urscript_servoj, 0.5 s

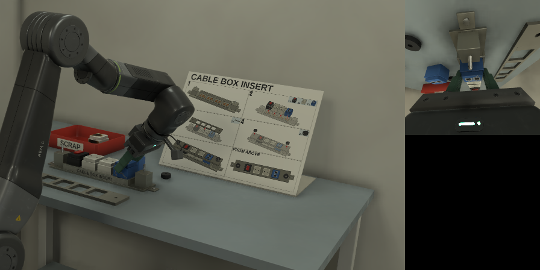R joints -32 30 73 37 85 76, 427 326 899, -39 47 -79, -77 -64 0, 47. Torso joints 263. Base. Camera 30 -1039 1352, 40 89 -24, 92 -39 8
servoj([-0.5557, 0.5152, 1.2744, 0.6543, 1.4797, 1.3285])
rq_move(146)
set_torso([0.263])
set_base([0.000, 0.000, 0.0000])

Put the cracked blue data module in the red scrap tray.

servoj([-0.6246, 0.4729, 1.1451, 0.6549, 1.5464, 1.5212])
rq_move(170)
set_base([0.000, 0.000, 0.0001])
